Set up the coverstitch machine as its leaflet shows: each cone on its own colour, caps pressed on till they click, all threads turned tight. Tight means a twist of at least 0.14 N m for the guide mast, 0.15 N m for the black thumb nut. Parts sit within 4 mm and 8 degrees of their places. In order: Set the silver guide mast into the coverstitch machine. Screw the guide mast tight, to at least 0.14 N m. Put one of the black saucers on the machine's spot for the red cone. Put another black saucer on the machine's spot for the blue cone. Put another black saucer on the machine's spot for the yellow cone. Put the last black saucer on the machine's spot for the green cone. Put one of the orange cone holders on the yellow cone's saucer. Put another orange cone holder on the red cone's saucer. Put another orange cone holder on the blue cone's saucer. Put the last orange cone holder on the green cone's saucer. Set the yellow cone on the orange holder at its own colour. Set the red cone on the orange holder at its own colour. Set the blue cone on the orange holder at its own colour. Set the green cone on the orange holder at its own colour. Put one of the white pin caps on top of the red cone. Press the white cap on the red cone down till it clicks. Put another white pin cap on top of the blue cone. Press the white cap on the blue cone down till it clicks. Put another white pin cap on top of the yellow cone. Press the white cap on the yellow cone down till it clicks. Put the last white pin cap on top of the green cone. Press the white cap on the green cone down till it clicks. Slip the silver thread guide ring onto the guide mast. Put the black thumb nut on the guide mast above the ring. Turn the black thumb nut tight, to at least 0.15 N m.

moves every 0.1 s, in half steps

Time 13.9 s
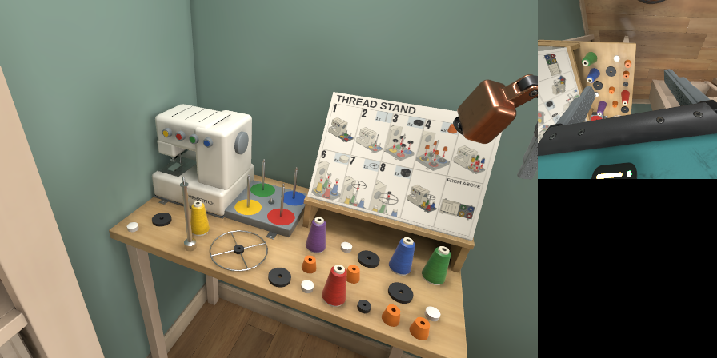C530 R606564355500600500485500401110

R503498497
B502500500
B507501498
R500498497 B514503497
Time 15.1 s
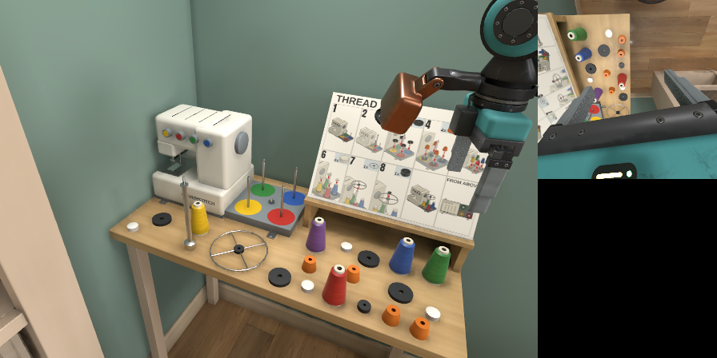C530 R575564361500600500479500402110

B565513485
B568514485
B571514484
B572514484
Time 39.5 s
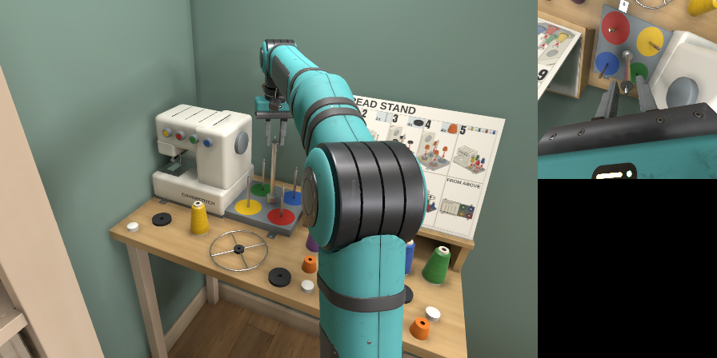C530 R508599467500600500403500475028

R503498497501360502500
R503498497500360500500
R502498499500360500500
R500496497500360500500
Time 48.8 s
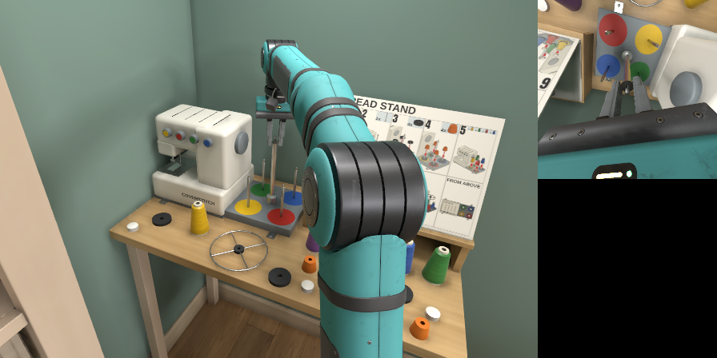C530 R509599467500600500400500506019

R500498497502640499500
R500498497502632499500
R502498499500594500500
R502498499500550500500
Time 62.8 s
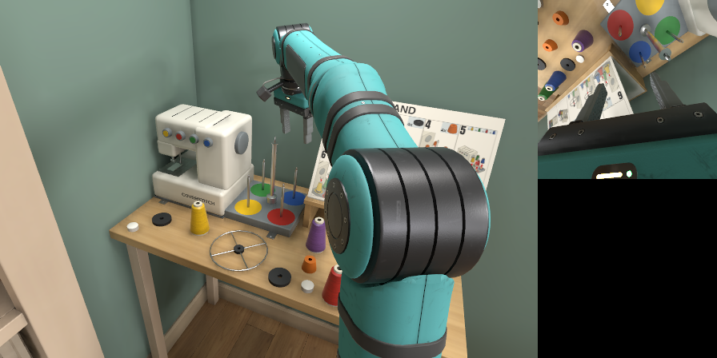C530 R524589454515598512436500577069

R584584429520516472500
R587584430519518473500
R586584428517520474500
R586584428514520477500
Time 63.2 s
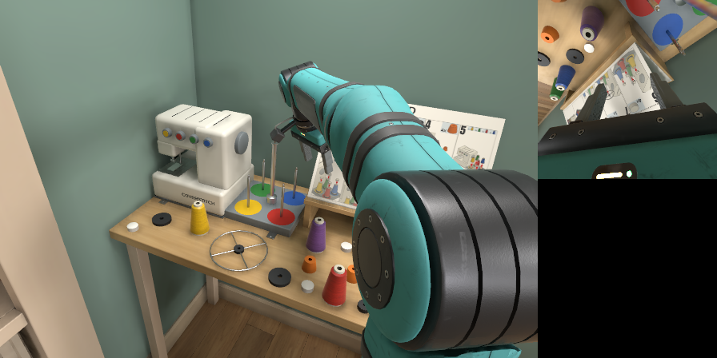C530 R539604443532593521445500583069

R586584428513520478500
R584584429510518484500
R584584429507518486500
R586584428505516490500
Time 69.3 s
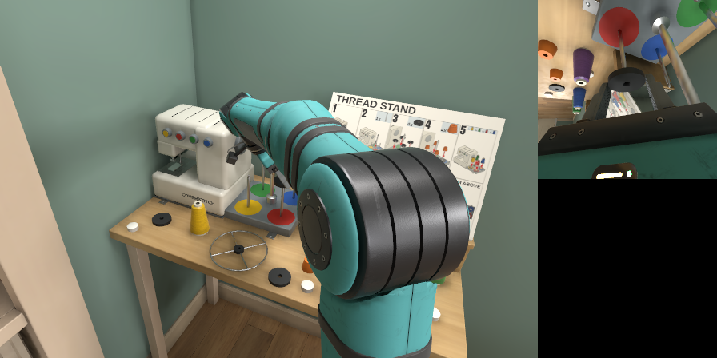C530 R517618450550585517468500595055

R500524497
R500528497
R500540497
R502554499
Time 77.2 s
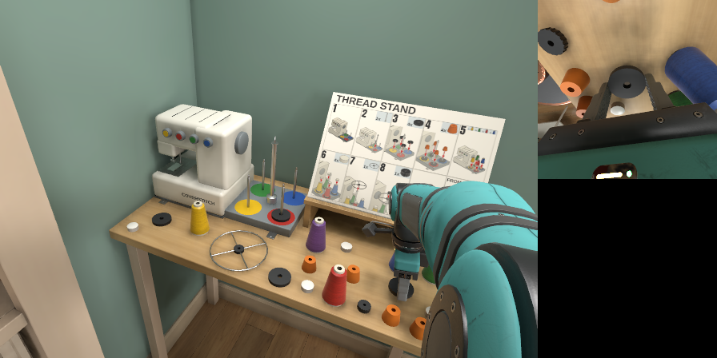C530 R584649388513599495534500594054

R414422532500512500500
R395432541500516500500
R383444546500520500500
R380448548500522503500
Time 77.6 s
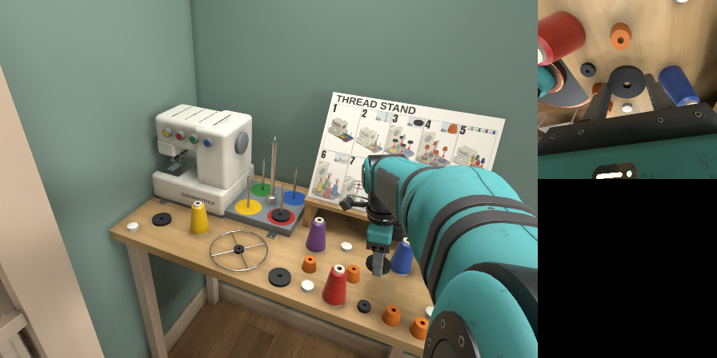C530 R568637394514599494542500591054

R380448551500524503500
R383446554500526503500
R385446563501530502500
R390448569501532502500
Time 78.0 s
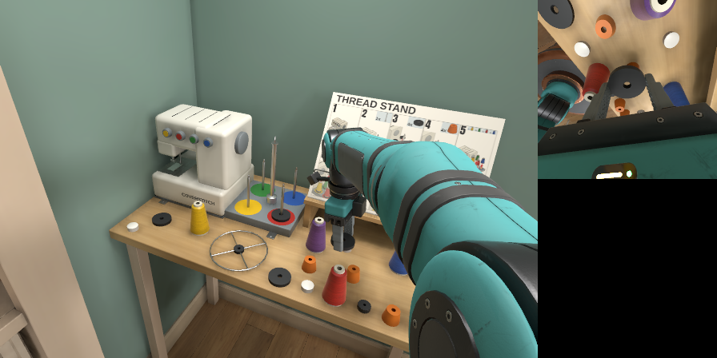C530 R547629403512599492556500583054

R401448581500536503500
R414448593500538503500
R431448607500538503500
R448448617501538502500
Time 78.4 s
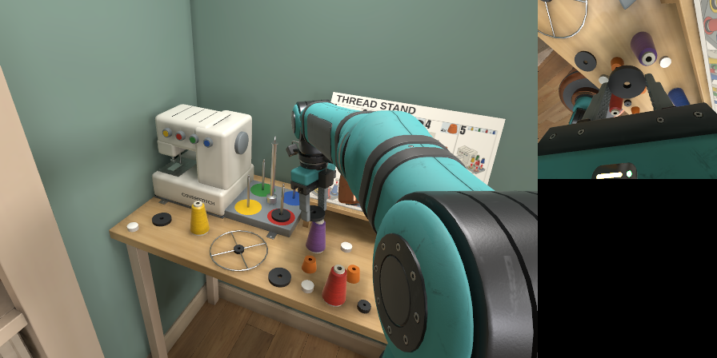C530 R532620419510599490572500569054

R467448624501534502500
R480448626501532502500
R489448628500528500500
R495450629500526500500
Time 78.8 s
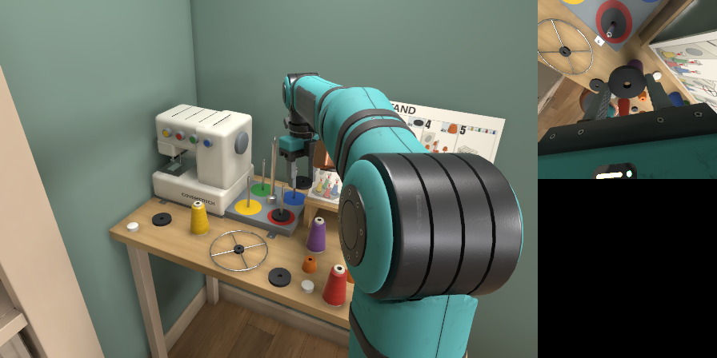C530 R526611440507599488584500554054

R501456632500524500500
R503468632501522502500
R504500626501520502500
R505534615503518500500
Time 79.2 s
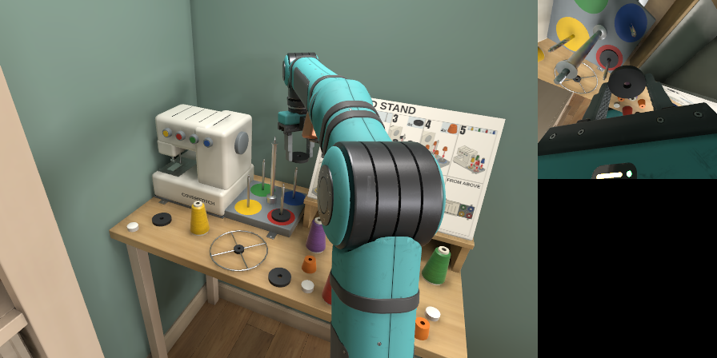C530 R526605463506599487591501542054

R504562581
R504570544502506499500
R502550514
hold
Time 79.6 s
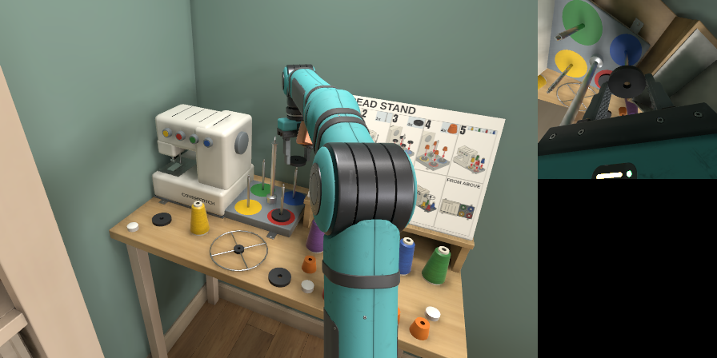C530 R526616474505599487593500537054

R502506499
hold
hold
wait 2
R502500496
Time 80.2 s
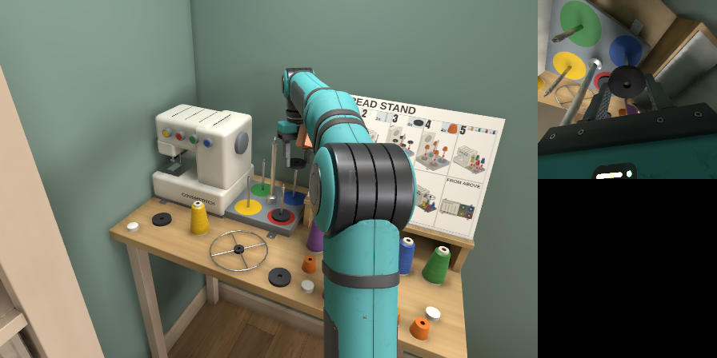C530 R526617474505599487593500537054

R502504496
R502510496
R503516497
R502522499
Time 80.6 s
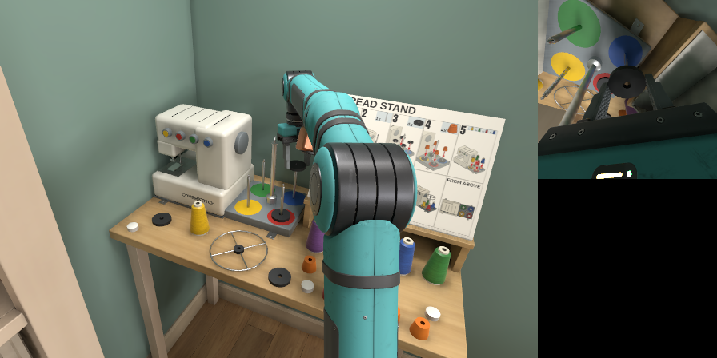C530 R527620473505599487593500537054

R502524499
R500530497
R500540497
R500560497
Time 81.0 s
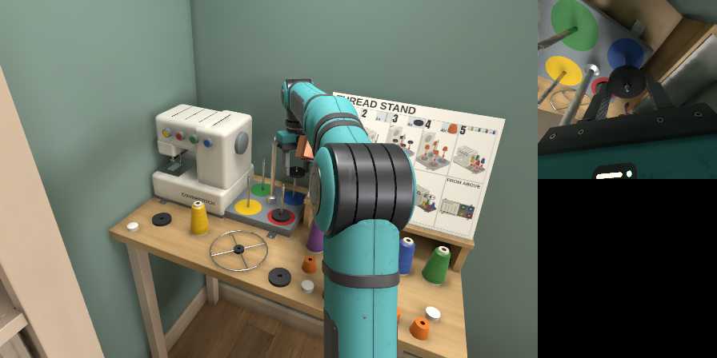C530 R527626474505599487593500537054

R500578497
R500580497
R502566496
R500540497
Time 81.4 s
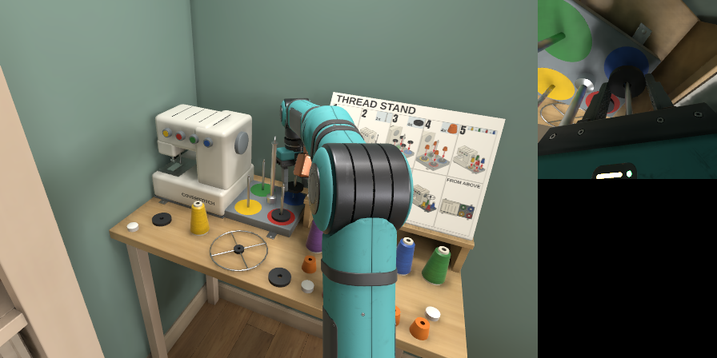C530 R526639473505599487593500537054

hold
hold
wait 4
R503496497
hold
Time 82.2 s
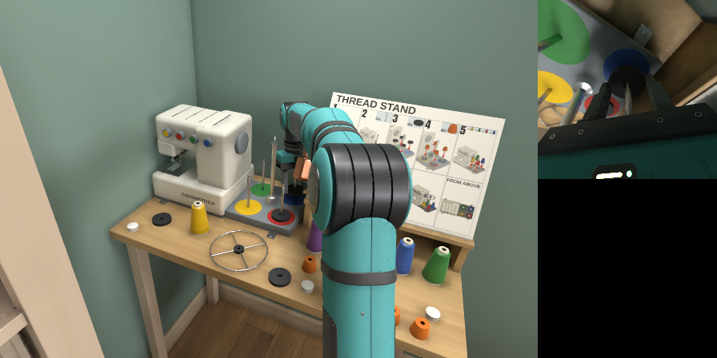C530 R526641473505599487593500537054

hold
hold
R500496497500500500510
hold
hold
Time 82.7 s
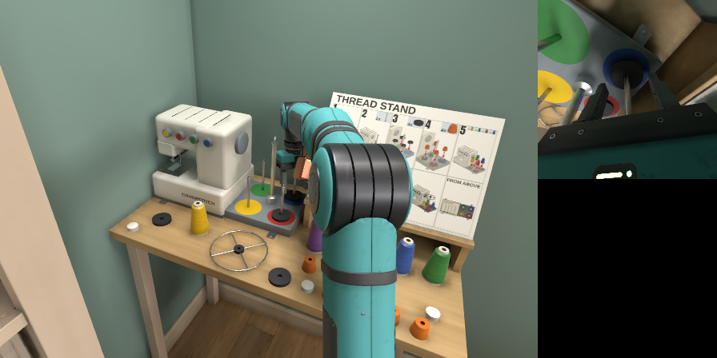C530 R527641473505599487593500537064

hold
R502492499
R502470499
R502442499
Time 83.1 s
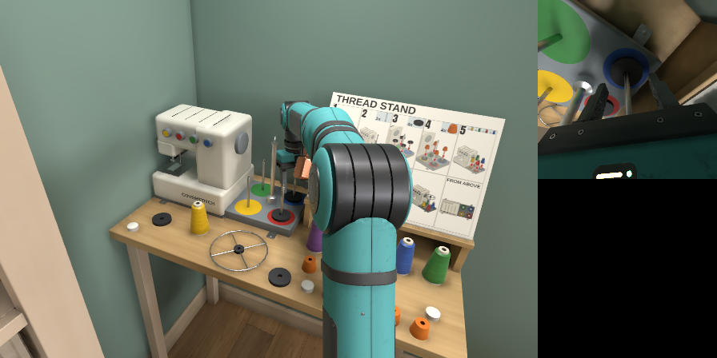C530 R527639473506599487593500537064

R500406497
R500380497
R500366497
R500364494501500502500
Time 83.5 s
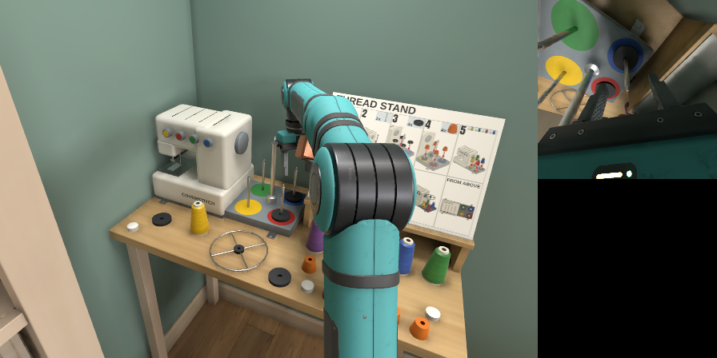C530 R527622473506599487593500537064

R496374474508500503500
R492392448517500507500
R488434415525500510500
R483480395533500514504
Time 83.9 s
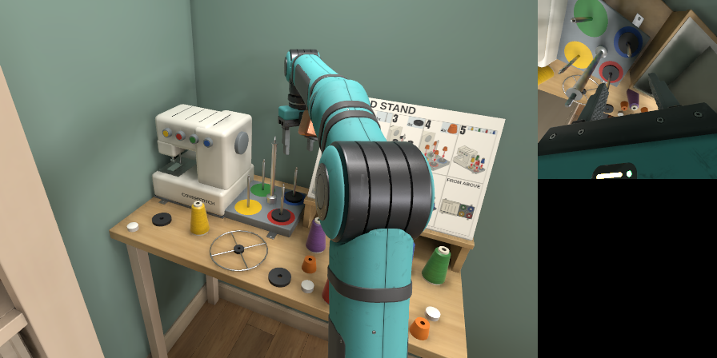C530 R525603467502600495593500537064

R481528389536500514500
R479554391537498515500
R482568394536498514500
R483572395534500515500
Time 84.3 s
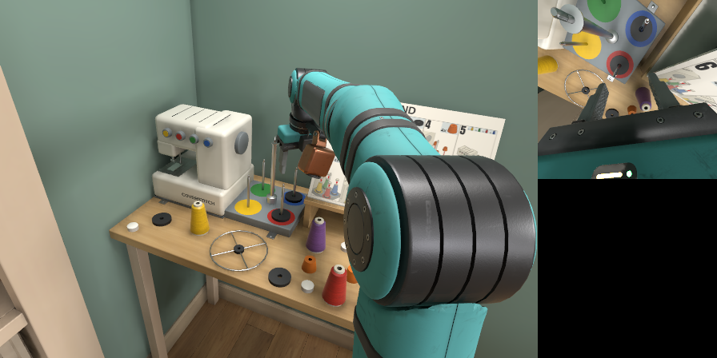C530 R522611448494598516593500537068

R483572395533500514500
R482572394530500513500
R481572392526498512500
R482574391522498510500
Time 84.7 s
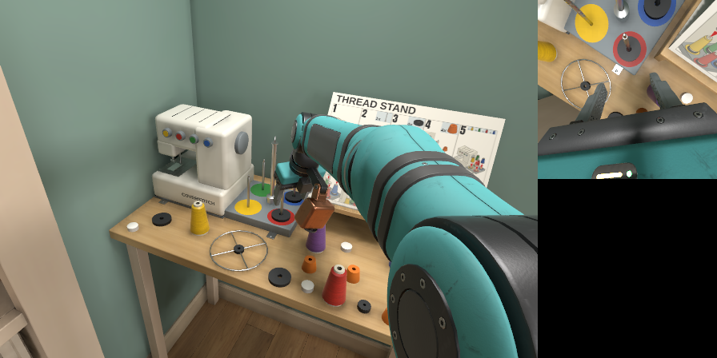C530 R519624431486593534593500538068

R482574391517500507500
R482576391512500505500
R482576391508500503500
R482574394
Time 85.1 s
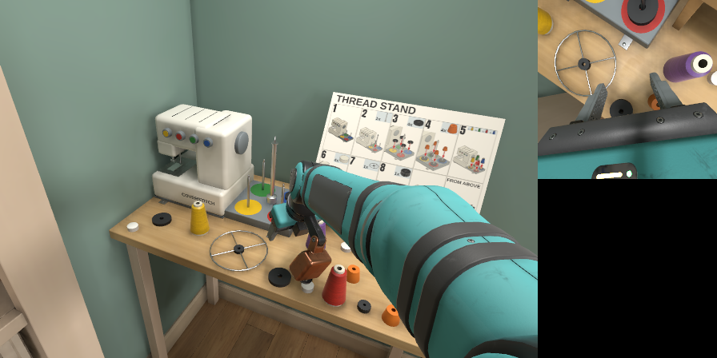C530 R516637412483589543593500538068

R484564405
R487552421500498500500
R492532451
R496514474
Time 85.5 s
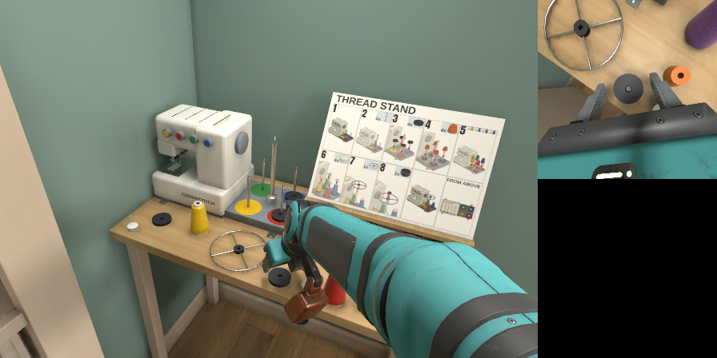C530 R513647398482588544592500538068

hold
hold
hold
R503512500
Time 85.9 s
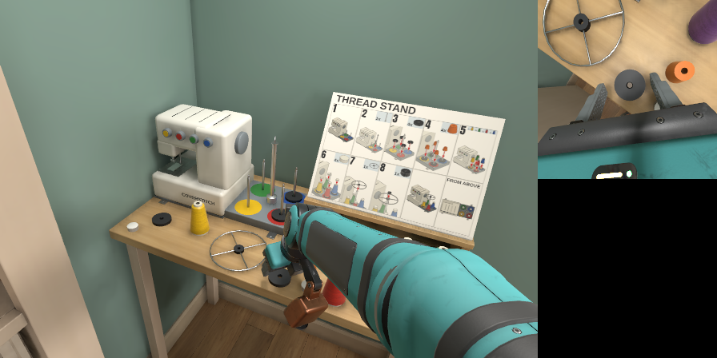C530 R513648398482588543592500539068

R503528500
R503536500
R502532499
R502518499
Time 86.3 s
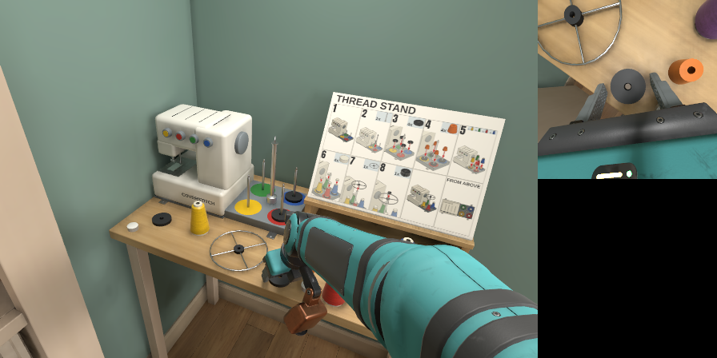C530 R513654398482588543592500539068

R500508497
hold
hold
hold
R502498499500500500480
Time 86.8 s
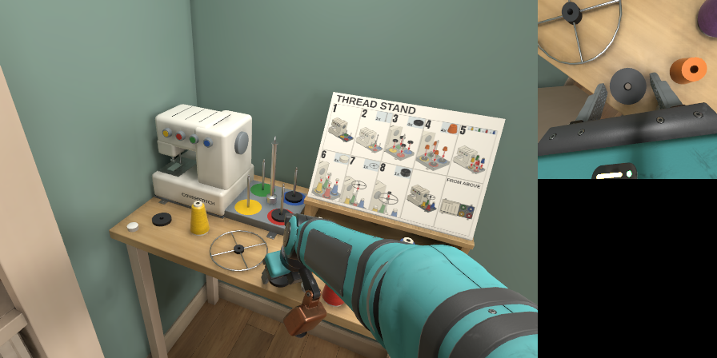C530 R513654398482588543592500539068

hold
hold
hold
R502498499500502500493
hold
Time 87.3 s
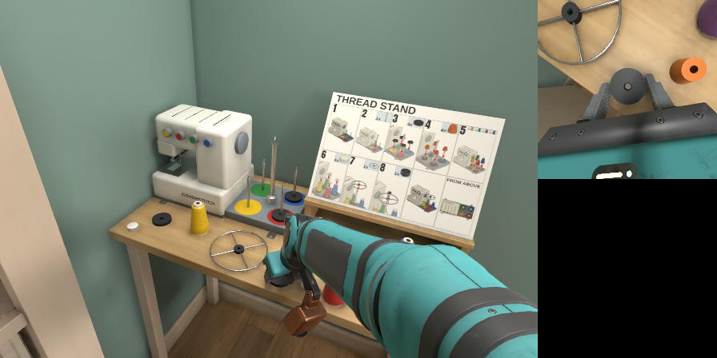C530 R513654398482588543592500538055

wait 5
R500498500
hold
hold
R502478499
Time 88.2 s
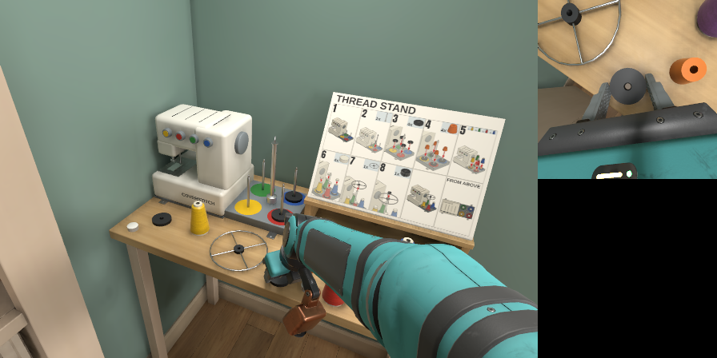C530 R513654398482589543593500538055

R500456503
R491428523501498502500
R482414550
R472408577
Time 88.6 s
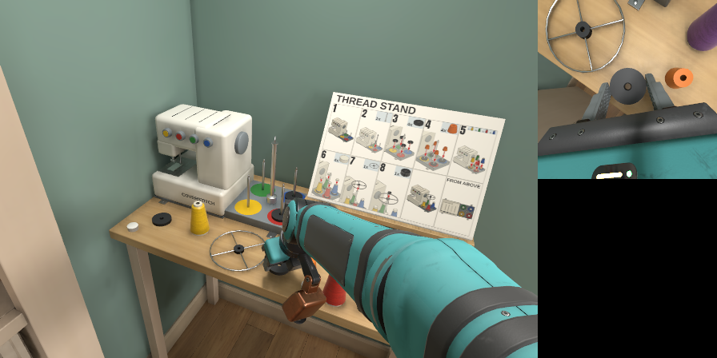C530 R512645401482588543592500538055

R468410594
R464414602
R463414604503498500500
R463416604
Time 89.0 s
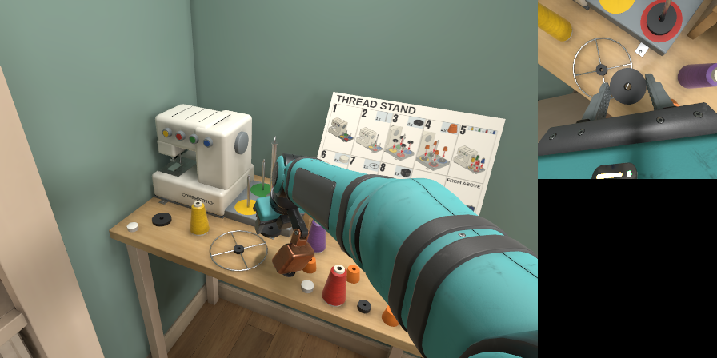C530 R506630418482589543592500539055

R464416602
R464416602500498500500
R463414604
R463416604501496502500
